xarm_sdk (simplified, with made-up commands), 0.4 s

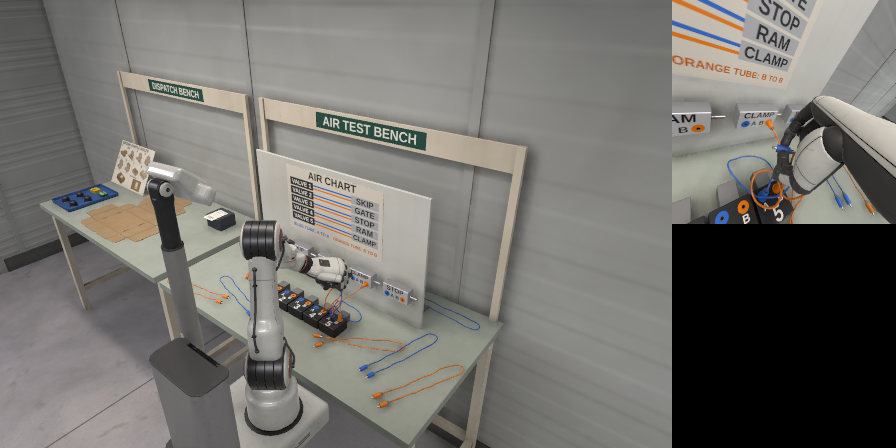R 580 183 1028, 35 0 -94, 68 -69 25, 0, tips 24 51 155, 27 78 156, 9 64 89, -14 61 79, -31 59 72. Base. Camera -537 -763 2063, 67 57 -46, 64 -77 -2
arm.set_servo_cartesian([580.2, 183.2, 1028.2, 164.9, -14.0, 48.3])
arm.set_gripper_position(0)
arm.move_thumb(23.8, 50.7, 154.8)
arm.move_index(27.2, 78.5, 156.4)
arm.move_middle(9.1, 64.4, 88.9)
arm.move_ring(-14.3, 61.4, 79.5)
arm.move_little(-31.4, 59.5, 72.1)
base.move(0.0, 0.0, 0.0)

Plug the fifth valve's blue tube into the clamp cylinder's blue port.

arm.set_servo_cartesian([591.5, 195.1, 1016.8, 164.4, -16.6, 31.4])
arm.set_gripper_position(1)
arm.move_thumb(28.2, 73.6, 142.8)
arm.move_index(30.2, 58.2, 144.1)
arm.move_middle(9.1, 64.4, 89.0)
arm.move_ring(-14.5, 61.8, 78.8)
arm.move_little(-30.7, 59.8, 71.7)
